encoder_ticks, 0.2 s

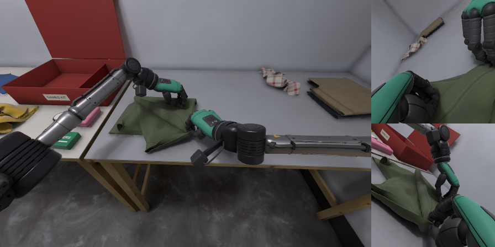R joints 106 52 -105 130 16 -48 81, 534 -25 29, 36 21 -91, 79 45 42, 0, tips 16 47 120, 24 60 126, 5 58 126, -13 51 122, -28 53 109. L joints 82 23 -52 64 92 -66 -49, 677 29 29, 7 -22 -97, -26 94 -23, 0, tips 16 -51 118, 22 -59 124, 4 -56 123, -12 -60 122, -27 -61 109. Torso joints 113. Base. Head 0 27. Camera 227 0 381, 70 0 -71, 0 -100 0
3256,2643,854,3525,2231,1497,2967,0,16,47,120,24,60,126,5,58,126,-13,51,122,-28,53,109,2979,2307,1461,2779,3094,1298,1486,0,16,-51,118,22,-59,124,4,-56,123,-12,-60,122,-27,-61,109,113,0,0,2048,2047,2355

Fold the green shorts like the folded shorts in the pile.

3256,2643,854,3524,2231,1497,2968,0,21,77,101,19,34,114,5,43,119,-13,51,122,-28,53,109,2986,2303,1458,2772,3093,1291,1490,7,15,-40,124,21,-60,125,4,-57,125,-12,-54,122,-27,-56,109,113,0,0,2048,2047,2355
